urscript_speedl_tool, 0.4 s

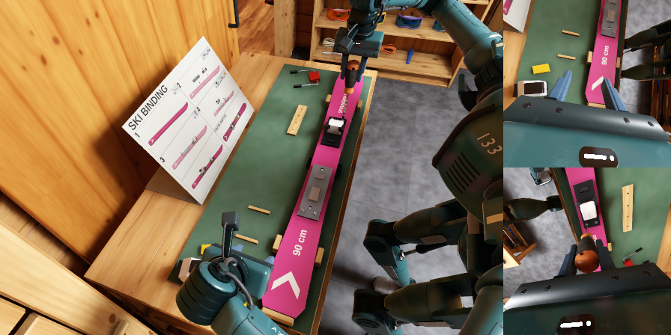R 238 527 742, 0 100 -1, -93 0 38, 33. L -37 577 250, 24 79 57, 92 0 -39, 56. Base. Camera 745, -5 77 63, 100 7 0

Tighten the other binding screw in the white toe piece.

speedl(in_tool([0.001, -0.003, 0.001, 0.02, 0.00, -2.06]), a=5) # right
rq_move(255) # right
speedl(in_tool([0.000, 0.000, 0.000, 0.00, 0.00, 0.00]), a=5) # left
rq_move(125) # left
set_base([0.000, 0.000, 0.000])
